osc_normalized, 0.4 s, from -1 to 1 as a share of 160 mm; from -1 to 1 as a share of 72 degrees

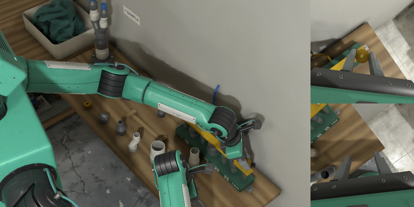R 526 -190 922, 41 -12 -90, -30 -95 -1, 55. L 747 -132 892, 38 -26 -89, -56 -83 1, 31. Base. Camera 49 -854 2190, 31 61 -73, 89 -46 -1

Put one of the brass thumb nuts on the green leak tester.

[-0.001, 0.000, 0.000, 0.000, 0.000, 0.000, 0.00, 0.030, -0.003, -0.103, 0.000, 0.000, 0.000, 0.62, 0.000, 0.000, 0.000]
